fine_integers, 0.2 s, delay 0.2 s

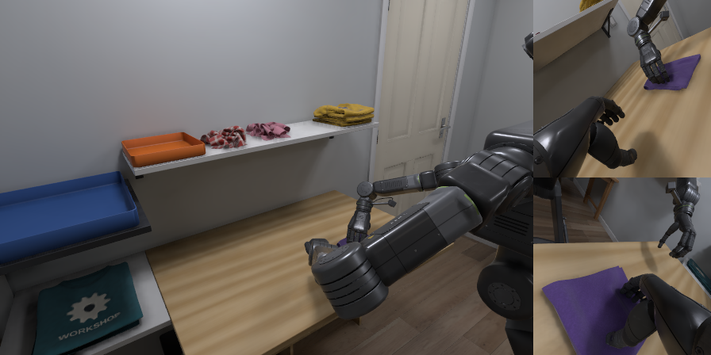R 476 6 797, 0 2 -100, -49 87 2, 73, tips 14 1 124, 21 89 126, 3 89 125, -13 85 122, -27 86 110. L 409 278 868, 28 -20 -94, -77 54 -35, 60, tips 15 -9 124, 21 -84 125, 4 -85 125, -12 -84 122, -28 -87 109. Base. Camera -222 841 1493, 81 -47 -35, -52 -85 -5
47603,630,79683,-7973,30335,278,7337,1377,76,12432,2105,8910,12557,335,8915,12486,-1264,8472,12153,-2749,8631,10950,40891,27834,86766,-13510,26108,-4613,6034,1517,-916,12421,2129,-8445,12520,354,-8454,12488,-1238,-8434,12191,-2782,-8681,10937,0,0,0

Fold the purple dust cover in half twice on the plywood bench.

47487,610,79469,-8003,30378,281,7180,1534,252,12461,2105,8977,12554,366,8926,12518,-1271,8517,12152,-2754,8635,10949,40944,27838,86739,-13514,26111,-4612,6036,1524,-926,12423,2125,-8464,12520,358,-8472,12490,-1240,-8452,12192,-2773,-8663,10937,-1312,0,0
